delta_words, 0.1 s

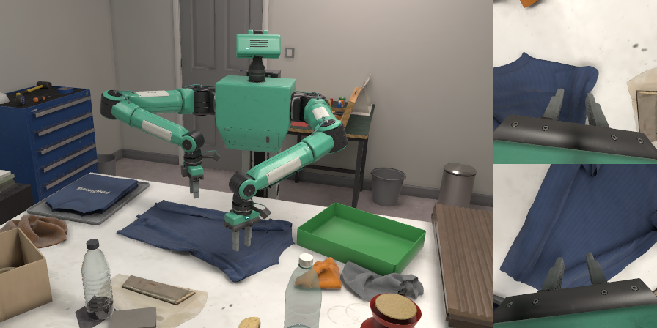R -189 733 1623, 1 100 1, 37 0 -93, 39. L -2 776 1314, -1 100 -1, -75 -1 -66, 39. Base. Camera 1687, 1 35 94, 100 -2 0

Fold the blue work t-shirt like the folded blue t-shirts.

R left 49 down 6 near 5 ccw 6 close 3 L right 6 down 7 away 4 cw 3 B500500500
